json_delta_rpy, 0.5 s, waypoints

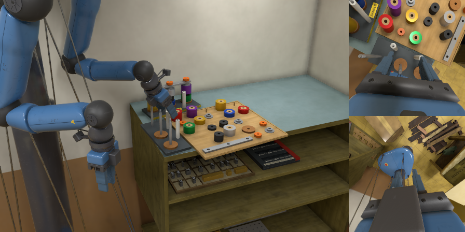R 238 -239 124, 0 0 -100, -15 -99 0, 30. L 309 255 121, 30 37 -88, 79 -62 1, 67. Base. Camera 623 -1094 808, -19 87 -46, 98 20 -1

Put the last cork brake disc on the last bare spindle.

{"right": {"position": {"x": 0.8, "y": -0.1, "z": -0.2}}, "left": {"position": {"x": 107.1, "y": 37.0, "z": 22.8}, "rotation": {"roll": 0.2, "pitch": 0.2, "yaw": 6.7}}, "base": {"forward": -0.2, "left": -0.1, "turn_left": 0.0}}
